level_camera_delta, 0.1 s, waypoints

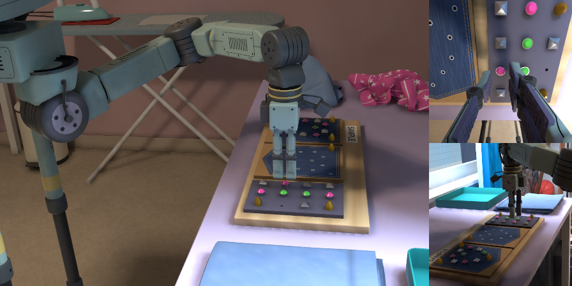R 117 484 962, 0 100 0, -21 0 -98, 25. Camera 556, -2 40 91, 100 6 0

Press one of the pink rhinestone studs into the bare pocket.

R500518500500500499500
